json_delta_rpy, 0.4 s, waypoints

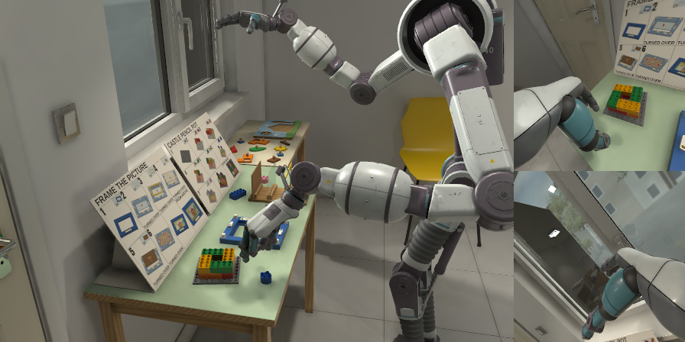R 822 -78 1348, 7 98 -21, 98 -3 19, 119, tips 21 -14 152, 30 130 154, 6 130 155. L 380 613 826, 25 -12 -96, -37 -93 2, 38, tips 22 -18 153, 21 -98 155, 9 -54 92. Camera -133 1556 1510, 44 -81 -38, -89 -46 -3

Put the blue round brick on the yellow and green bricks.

{"right": {"position": {"x": -0.3, "y": -0.5, "z": 0.3}, "thumb": {"thumb_x": -0.1, "thumb_y": 0.0, "thumb_z": 0.0}, "middle": {"middle_x": -0.1, "middle_y": 0.0, "middle_z": 0.0}}, "left": {"position": {"x": -28.4, "y": 5.2, "z": -16.8}, "rotation": {"roll": 1.7, "pitch": -4.4, "yaw": 23.8}, "thumb": {"thumb_x": 0.1, "thumb_y": 0.3, "thumb_z": 0.0}, "middle": {"middle_x": 0.0, "middle_y": 0.6, "middle_z": -0.4}}}
